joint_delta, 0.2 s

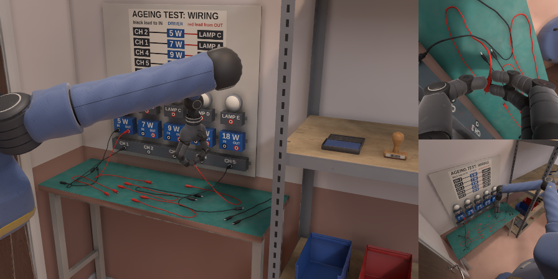R joints 112 52 -121 102 -69 10 -9, 776 -385 152, 7 6 -100, -85 53 -2, 4, tips 0 -13 159, 15 14 157, -15 12 162. Torso joints 686. Base. Camera -706 -1167 817, 86 41 -32, 43 -90 0

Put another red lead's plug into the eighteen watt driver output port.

R515534503478467502655496t500512493i500497499m500484491 B500500500
